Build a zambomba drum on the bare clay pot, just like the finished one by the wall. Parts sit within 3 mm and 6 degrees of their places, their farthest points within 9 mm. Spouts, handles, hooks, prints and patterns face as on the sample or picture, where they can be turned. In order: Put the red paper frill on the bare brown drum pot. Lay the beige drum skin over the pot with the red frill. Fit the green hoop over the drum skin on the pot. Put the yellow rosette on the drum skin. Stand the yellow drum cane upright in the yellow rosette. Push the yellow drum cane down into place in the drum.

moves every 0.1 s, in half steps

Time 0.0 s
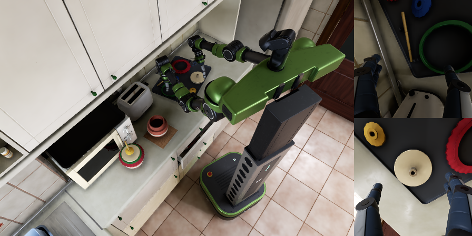C558 R527850577500600500450500587126t500425646i512574647m488574647e574763532 L459849552476588541544548424126t500575645i512426647m488426647e507803468

R507496492 L502498499
R509494499501496502500 L502494499502500503500
R511490505501492502500 L500488497505498506500
R516482518505482504500 L499476496511494512500
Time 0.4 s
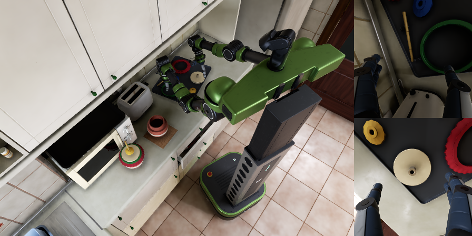C558 R527849578499600500448500585126t500425646i512574647m488574647e574763532 L458848552474587543543550425126t500575645i512426647m488426647e508803467

R520476530506472505500 L498464494517490520500
R522474541508464507500 L499454488522488526500
R526478546508458507500 L501444482525486531500
R524482547509456509500e515518507 L508440470528484534500
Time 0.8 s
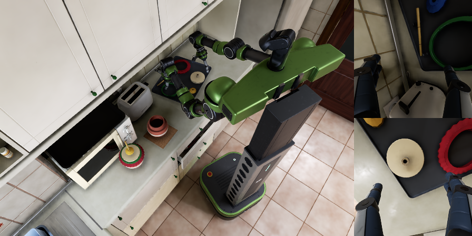C558 R530845586495600504430494571126t500425646i512574647m488574647e575761534 L458840550458575551539566436126t500575645i512426647m488426647e513810461

R524488547510454507500e522540499 L514438458528484534500
R525492544511454509500e520548497 L516438441525482534500
R523496542510454507500e522536496 L519436427523480535500
R521498539510454507500e516524501 L518438413520478535500
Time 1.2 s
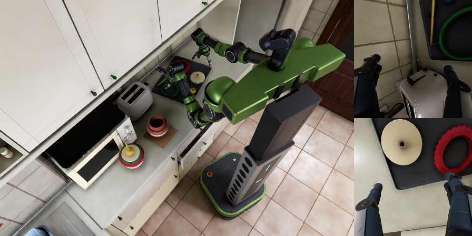C558 R533845595488599507414486549126t500425646i512574647m488574647e579768534 L460828540438556555530582451126t500575645i512426647m488426647e522818449

R522500536509454506500 L516440397518474534500
R522498533509454506500 L511444386515472534500
R522500531508452504500 L506448379511470532500
R523500528507452502500 L499454377507470527500
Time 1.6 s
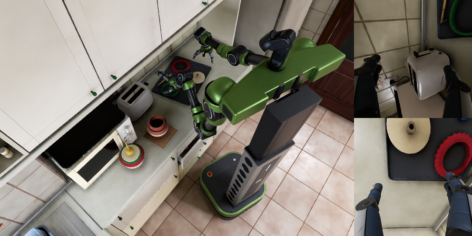C558 R536845601483598507404482521126t500425646i512574647m488574647e582774533 L461818520420537547520590462126t500575645i512426647m488426647e530825433

R526498526506452501500 L492458377504468526500
R528496522503454500500 L486464376502466523500
R532496516503454500500 L482468374501464522500
R534492512502454499500 L480472374501464519500
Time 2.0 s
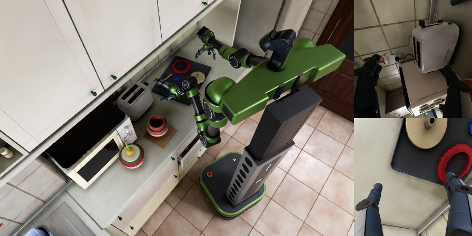C558 R541845606481598504402481493126t500425646i512574647m488574647e586779533 L458812498408525531515593467126t500575645i512426647m488426647e535827421

R538492507503452498500 L477474373500462517500
R541488502502452496500 L474476373499462516500
R545486497502452496500 L472480374498460514500
R549484492499454496500 L474482373498460514500
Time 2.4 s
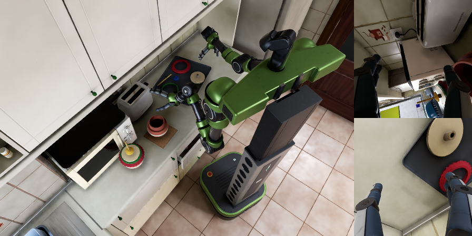C558 R548843606482598499408483464126t500425646i512574647m488574647e591788530 L453808475402516509513594470126t500575645i512426647m488426647e539828412

R551482488499452496500 L474486373497460512500
R553482484499452496500 L476486372498460511500
R555482477499452496500 L478490372499460508500
R556482474500454497500 L480492371499460508500
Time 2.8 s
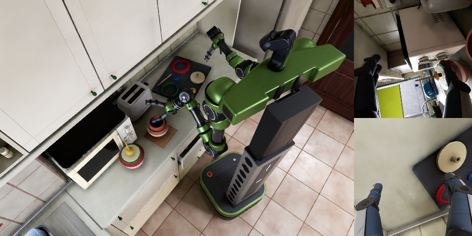C558 R557840603486599494422485440126t500425646i512574647m488574647e597797525 L448806452402510485514595472126t500575645i512426647m488426647e544828406

R556482472502454496500 L482494370498460507500
R556482474504454495500 L484498370498460504500
R556484474504452495500 L487500371498462504500
R553484474505452496500 L492504370498462501500
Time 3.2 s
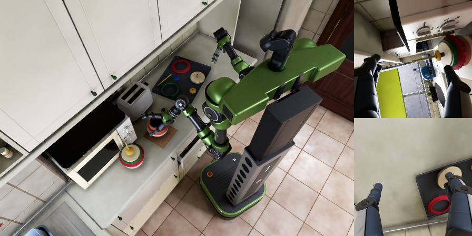C558 R567837599490599492442488419126t500425646i512574647m488574647e604805519 L445805429408507462518595475126t500575645i512426647m488426647e548827403

R553486474506452495500 L493508369500464500500
R552486477506454495500 L496510369500466497500
R552486479508454494500 L498514368501468494500
R551486478509454496500 L500518368501470492500
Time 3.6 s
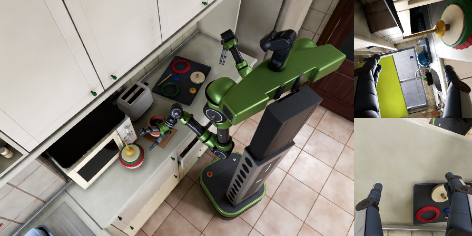C558 R576834595495600495467493406126t500425646i512574647m488574647e610812513 L445807405417509444524595479126t500575645i512426647m488426647e553826404

R552486479509454496500 L502524370503472490500
R551486478508456494500 L503528372505476489500
R548484477505456494500 L503532372508480487500
R542486479504464495500 L500534371511484485500
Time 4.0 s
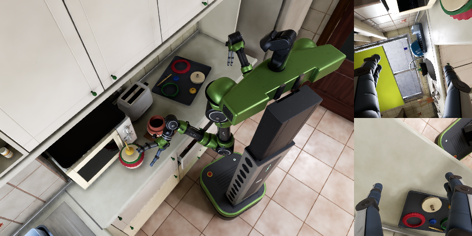C558 R585832591499600499494499400126t500425646i512574647m488574647e616817507 L445812382427516434533593486126t500575645i512426647m488426647e556826408

R533488484502472496500 L498536372513488483500
R522492489502484499500 L495536375514492482500
L493532381515498484500
L494526400513500488500
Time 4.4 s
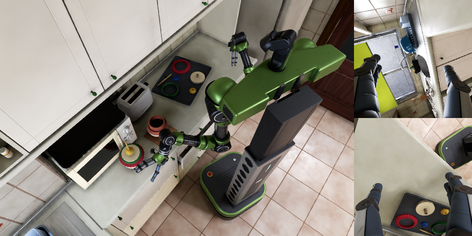C558 R588831590500600500504500400126t500425646i512574647m488574647e619818504 L444819361432529433543590495126t500575645i512426647m488426647e551827414

L495516425511502492500
L497510455
L499504478
hold
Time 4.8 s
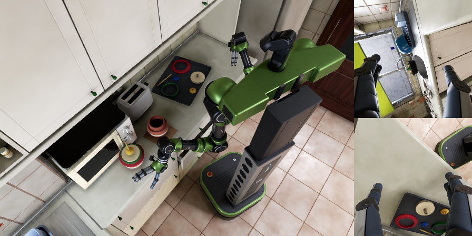C558 R588831590500600500503500400126t500425646i512574647m488574647e619818504 L444821353432533434545589498126t500575645i512426647m488426647e546828414

R502500499
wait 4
R502498496 L503498498
hold
hold
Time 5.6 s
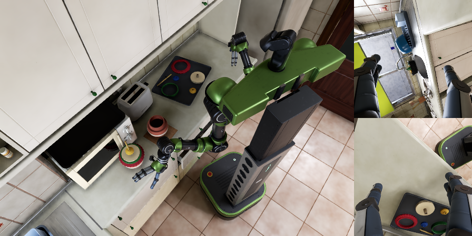C558 R588831590500600500503500400126t500425646i512574647m488574647e619819504 L444821353432533434545589498126t500575645i512426647m488426647e546828414

R503498498
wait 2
B500500501
B502501510
B506502526
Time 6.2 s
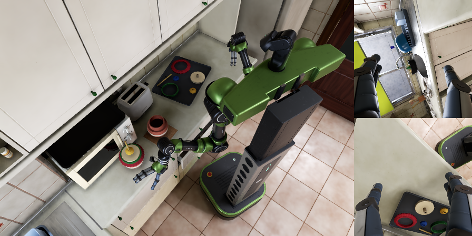C558 R585831590500600500505500400126t500425646i512574647m488574647e618819504 L445820350434533433545589499126t500575645i512426647m488426647e545828414

B509503544
L496502498 B512504556
B514505564
B514505567
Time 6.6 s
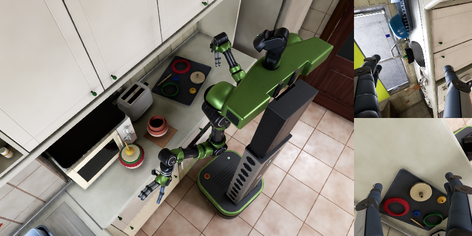C558 R556831589500600499520499402126t500425646i512574647m488574647e600818510 L453821332444533424545589506126t500575645i512426647m488426647e543828409

B513505565
B512505557
B509504545
B506502530
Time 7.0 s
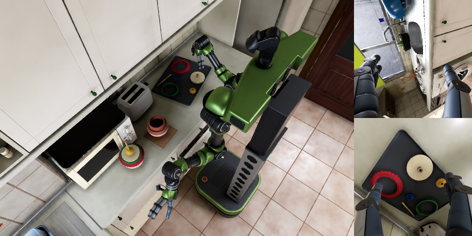C558 R521831582501600500538499407126t500425646i512574647m488574647e581819512 L467821310459533415543589514126t500575645i512426647m488426647e542828403

L504498501 B502500513
L505496503500500500500
L505496503
hold
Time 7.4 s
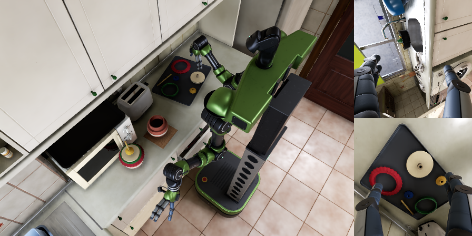C558 R520831582500600500539500408126t500425646i512574647m488574647e579819513 L469820310460533415543589514126t500575645i512426647m488426647e542828402

hold
hold
hold
hold
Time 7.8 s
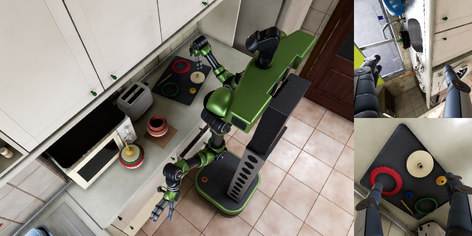C558 R520831582500600500539499408126t500425646i512574647m488574647e579819513 L469821310460533415543589515126t500575645i512426647m488426647e542828402

hold
R494506508
R482514519
R461526538
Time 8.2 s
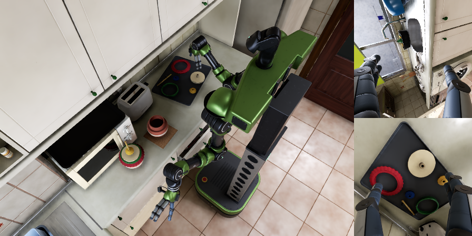C558 R518832584500600499539499408126t500425646i512574647m488574647e578818513 L469821309460533415543589515126t500575645i512426647m488426647e542828402

R442538553
R429550565500502500500
R423556573
R419556576
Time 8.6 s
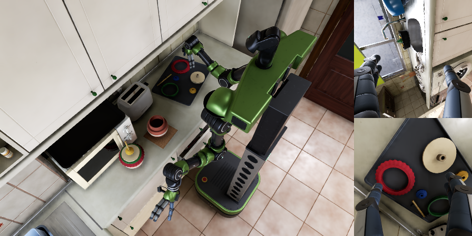C558 R505841596501600499538498407126t500425646i512574647m488574647e571812520 L469821310460533415543589515126t500575645i512426647m488426647e542828402

R421556574
R432556562503500503500
R449556547
R470550527
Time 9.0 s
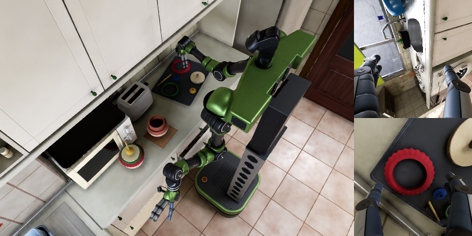C558 R494850605501600499538499407126t500425646i512574647m488574647e562803529 L469821310460533415543589514126t500575645i512426647m488426647e542828402

R487540512
R499526502
R502512499
hold
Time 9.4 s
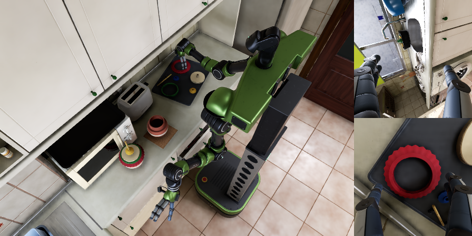C558 R493856607500600500538500407126t500425646i512574647m488574647e561801530 L469821309460533415543589515126t500575645i512426647m488426647e542828402

hold
hold
R500510500
R500522500
R500532500
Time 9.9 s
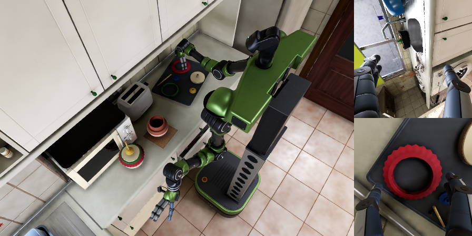C558 R492858607500600500538500407126t500425646i512574647m488574647e561801530 L469821310460533415543589515126t500575645i512426647m488426647e542828402

R500534500
R502532499
R502526499
R502516499
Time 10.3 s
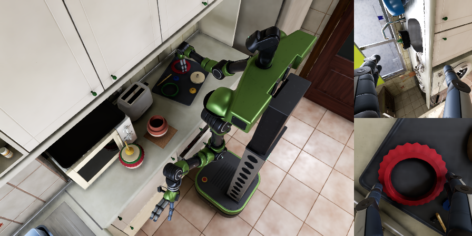C558 R492864607500600500538500407126t500425646i512574647m488574647e560801530 L469821310460533415543589515126t500575645i512426647m488426647e542828402

R502510499
hold
hold
hold
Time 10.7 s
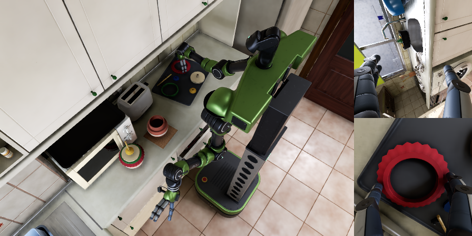C558 R492865607500600500538500407126t500425646i512574647m488574647e560800531 L469821309460533415543589515126t500575645i512426647m488426647e542828402

Rt500504500i500496500m500496500
Rt500505500i500495500m500495500
Rt500505500i500494500m500494500
Rt500505500i500494500m500494500
Rt500506500i500494500m500494500
Rt500504501i500493501m500498501
Rt500503501i500497501m500497501
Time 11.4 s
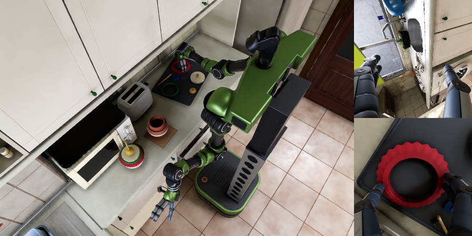C558 R492865607500600500538500407121t500430645i512568646m488569646e560800531 L469821310460533415543589515126t500575645i512426647m488426647e542828402

Rt500508502i500493502m500493502
Rt500514503i500489503m500488503
Rt500517504i500486503m500485503
hold
Rt500516503i500486503
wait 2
R501486498
R500470494
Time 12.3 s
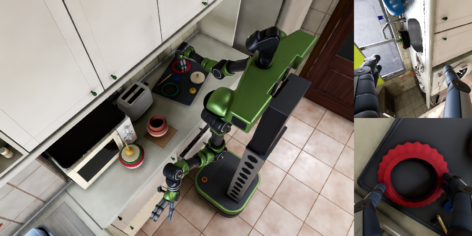C558 R492864607500600500538500407117t500433645i512567646m488567646e560800531 L469821310460533415543589515126t500575645i512426647m488426647e542828402

R497448480
R491434459499500498500
R482436426
R474448397499500496500
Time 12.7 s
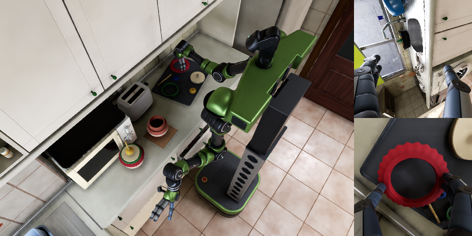C558 R490855601500600500538500407117t500433645i512567646m488567646e561803526 L469821310460533415543589514126t500575645i512426647m488426647e542828402

R469458378499502496500
R467462372
R468464370497500497500
R471466371497500497500
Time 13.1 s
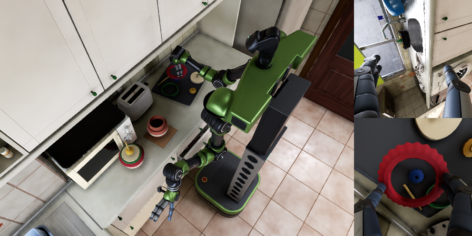C558 R484847577502600499537498407117t500433645i512567646m488567646e560809516 L469821309460533415543589515126t500575645i512426647m488426647e542828402

R473470371496500495500
R474470368
R474470368499500496500
R476470368
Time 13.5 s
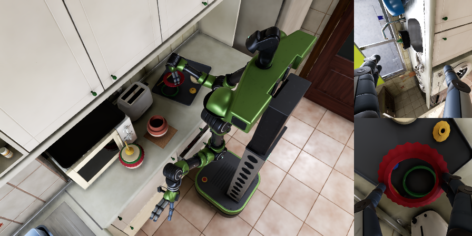C558 R479842553505600499537497407117t500433645i512567646m488567646e559811506 L469821309460533415543589515126t500575645i512426647m488426647e542828402

R477470370
R477470370498500499500
R475470370
R475470370
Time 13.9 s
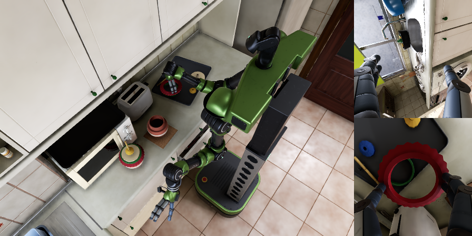C558 R474837530505600498537496407117t500433645i512567646m488567646e556812497 L469821309460533415543589515126t500575645i512426647m488426647e542828402

R472468369
R470468369
R469468372
R467468372501500502500
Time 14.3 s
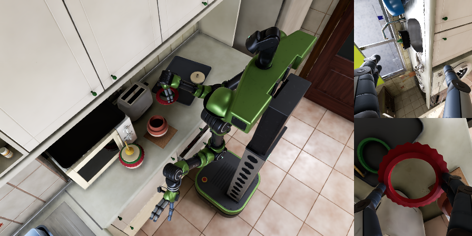C558 R469832510505600498537496407117t500433645i512567646m488567646e552810488 L469821309460533415543589515126t500575645i512426647m488426647e542828402

R465468373
R463468373501500504500
R463468373499500504500
R461468374499498504500
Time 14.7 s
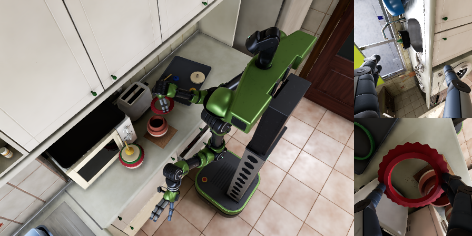C558 R461826485503600499537498407117t500433645i512567646m488567646e546805478 L469821309460533415543589515126t500575645i512426647m488426647e542828402

R462470376499498504500
R463472380502500506500
R469484396
R478496421501500504500
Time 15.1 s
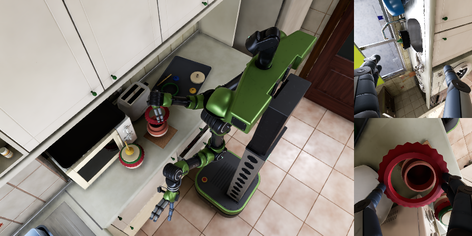C558 R454823464501600500537500407117t500433645i512567646m488567646e540798468 L469821309460533415543589515126t500575645i512426647m488426647e542828402

R487514454
R496524478
R500524494
hold
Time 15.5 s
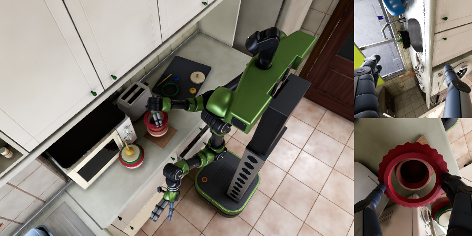C558 R453826460500600500538500407117t500433645i512567646m488567646e539796465 L469821309460533415543589515126t500575645i512426647m488426647e542828402

hold
R504500499
hold
hold
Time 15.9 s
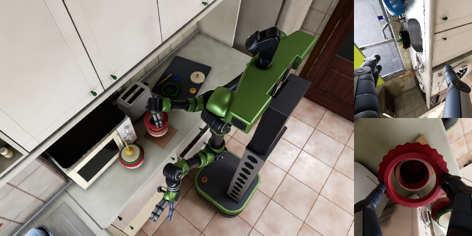C558 R453827460500600500538500407117t500433645i512567646m488567646e539796465 L469821309460533415543589515126t500575645i512426647m488426647e542828402

R502498501
R502500501
R502510501
R504522499
R503532497
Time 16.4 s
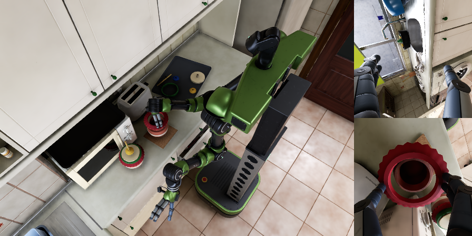C558 R453829460500600500538500407117t500433645i512567646m488567646e540797465 L469821309460533415543589515126t500575645i512426647m488426647e542828402

R503536497
R501534498
R504534499
R502534499
